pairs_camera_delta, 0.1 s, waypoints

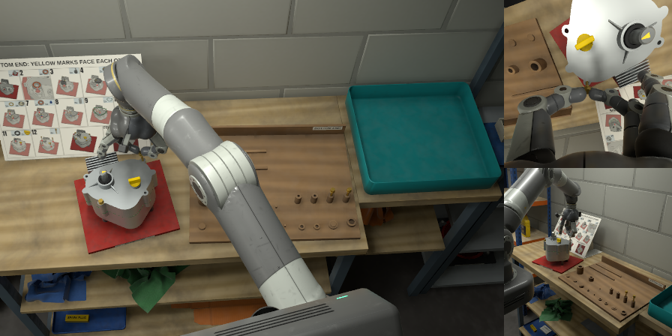R -288 -41 1500, -6 56 83, -97 -21 8, 3, tips 0 -15 157, 30 94 176, 0 11 160, -30 94 176. Base. Camera 1441, 4 -54 -84

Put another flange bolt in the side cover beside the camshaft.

position x=+0 y=+12 z=+18 rotation rx=+1.0 ry=+1.6 rz=+1.5 grip=-3 thumb thumb_x=+0 thumb_y=+6 thumb_z=-3 index index_x=+0 index_y=+1 index_z=+0 middle middle_x=+0 middle_y=-7 middle_z=-4 ring ring_x=+0 ring_y=+0 ring_z=+1
